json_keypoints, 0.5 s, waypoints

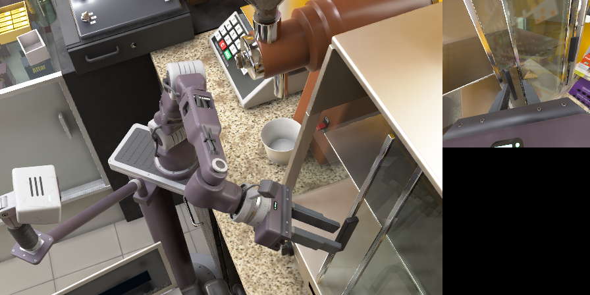R 595 -217 339, 82 26 -51, 36 -93 10, 34. Camera 730 -736 1286, -34 52 -78, 90 43 -10
{"arm": {"points": [496.4, -248.2, 399.9, 585.1, -192.0, 335.9, 604.5, -242.2, 341.5]}}

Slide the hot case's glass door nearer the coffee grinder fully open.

{"arm": {"points": [422.5, -289.0, 423.8, 501.5, -205.1, 356.8, 541.4, -313.4, 368.7]}}
